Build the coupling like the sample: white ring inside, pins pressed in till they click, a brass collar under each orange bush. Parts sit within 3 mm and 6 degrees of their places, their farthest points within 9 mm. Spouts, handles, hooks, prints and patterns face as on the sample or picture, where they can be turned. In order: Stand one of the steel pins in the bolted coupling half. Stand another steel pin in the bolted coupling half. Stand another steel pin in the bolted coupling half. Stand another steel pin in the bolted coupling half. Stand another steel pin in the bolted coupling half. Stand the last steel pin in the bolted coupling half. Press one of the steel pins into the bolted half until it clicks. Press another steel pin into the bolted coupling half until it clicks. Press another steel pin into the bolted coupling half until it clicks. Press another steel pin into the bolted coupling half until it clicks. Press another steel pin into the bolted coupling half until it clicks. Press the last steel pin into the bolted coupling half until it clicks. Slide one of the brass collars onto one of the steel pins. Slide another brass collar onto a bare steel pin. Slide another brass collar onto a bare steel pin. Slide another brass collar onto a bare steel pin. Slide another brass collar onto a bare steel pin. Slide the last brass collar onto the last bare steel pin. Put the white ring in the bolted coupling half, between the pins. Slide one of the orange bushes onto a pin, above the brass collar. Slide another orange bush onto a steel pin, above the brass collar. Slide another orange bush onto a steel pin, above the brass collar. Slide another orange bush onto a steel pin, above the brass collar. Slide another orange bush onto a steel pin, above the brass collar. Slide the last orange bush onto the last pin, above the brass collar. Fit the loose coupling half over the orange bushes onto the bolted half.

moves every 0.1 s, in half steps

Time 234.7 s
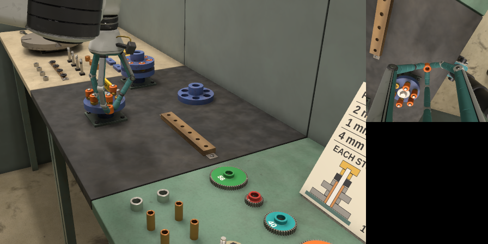C526 R456604492498600498408497461015t500487697i512508699m487508698e460523402

R498454670500484500500
R499458664500486500500e501480656
R499482632500488500500
R497506592
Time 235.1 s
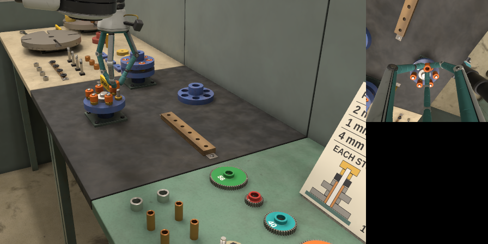C526 R457598517497600498411496454015t500487697i512508699m487508698e461521427

R498516549
Rt500532486i454473470m546473471
R499504506
R497500501
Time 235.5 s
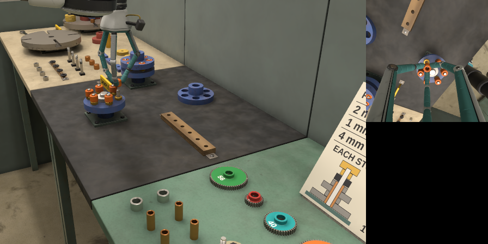C526 R457600523497600498412496452015t500487697i512508698m487508698e460522433

hold
hold
R497504501
R497510501
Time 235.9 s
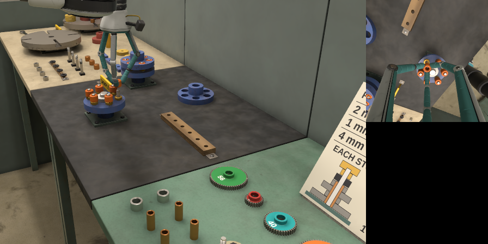C526 R457600523497600498412497452015t500487697i512508698m487508698e460522433

R498514499
R498514499
R498514499m547474470
R498512499
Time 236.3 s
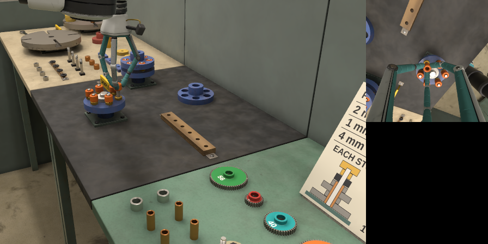C526 R457603523497600498412497452015t500487697i512508698m487508698e460523433

R497512501
R497512501
hold
hold
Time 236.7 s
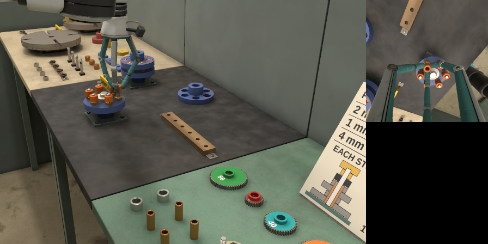C526 R457604523497600498412497452015t500487697i512508698m488508698e460524433

hold
hold
R496516498t500531486i453473469
R496528498
R496538498
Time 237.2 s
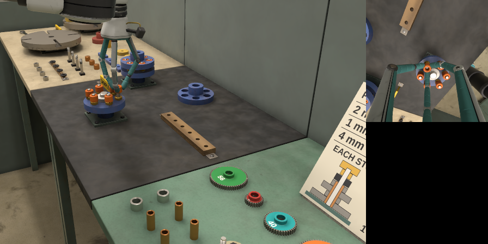C526 R457605523497600499412497452015t500487697i512508698m488508698e459525433

R496540498
R496534498
hold
Rt500531487i454474471m546474471
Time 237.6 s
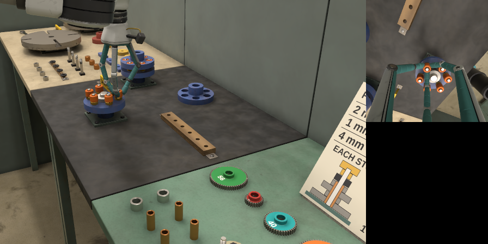C526 R457608523497600499412497452015t500486697i512507698m488508698e459527433

R496518498t500535484i456474473m544474473
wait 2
R495508497
R495500497t500526489i465479482m535479482
Rt500509497i488493496m513493496
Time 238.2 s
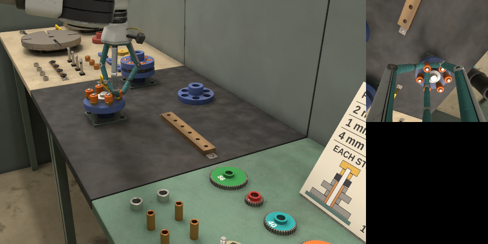C526 R457608523497600499412497452015t500486697i512507698m487508698e459527433

R496500498t500499500i500501500m500501500
Ri501501500m499501500
Rt500499500i501501500m499501500
hold
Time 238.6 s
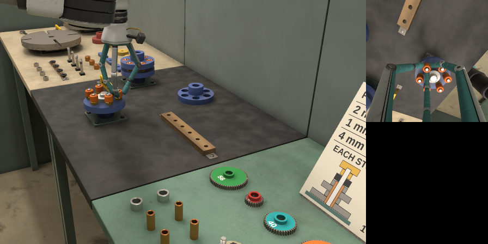C526 R457608523497600498412497452021t500484697i513509698m485509699e459527433

R496494500t500499500i502501500m499501500
R498474499t500498500
R508454498
R540448494t500491501i509504500m493504500
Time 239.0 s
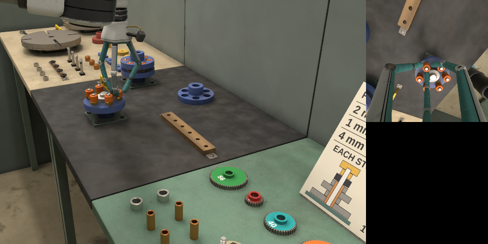C526 R457606523497600498412497452024t500481697i515510698m484510699e459526432

R572464489t500484502i514507501m487507501
R602504485t500483502i515508501m485508501e502492492
R612540484i510506501
R600556484
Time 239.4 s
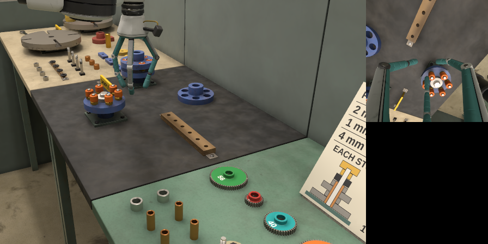C526 R470604521497600498412496452060t500463699i531518700m468518700e460524431

R577552488i502501500
R548532492
hold
hold
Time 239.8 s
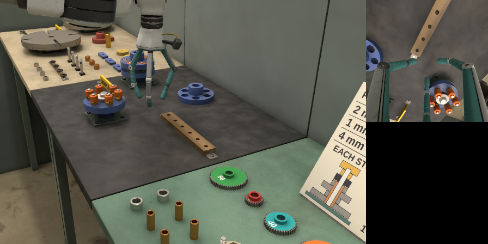C526 R481611519497600498412496452063t500462700i533519700m467519700e459526432

hold
R497498501500500500500
hold
R497498501
hold
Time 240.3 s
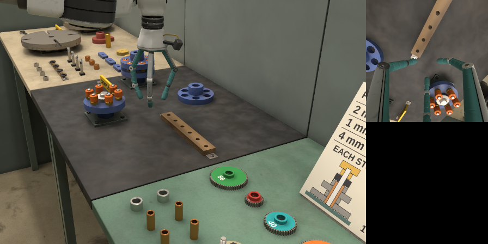C526 R481611519497600498412496452063t500462700i533519700m467519700e459526432

B503498504
B512493517
B524486536
B535479552
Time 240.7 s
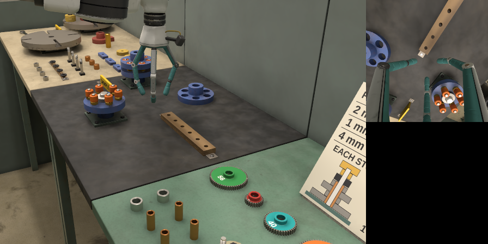C526 R483611529497600498416497446063t500462700i533519700m467519700e466526438

B542475562
B545473565
B543475562
B535480551
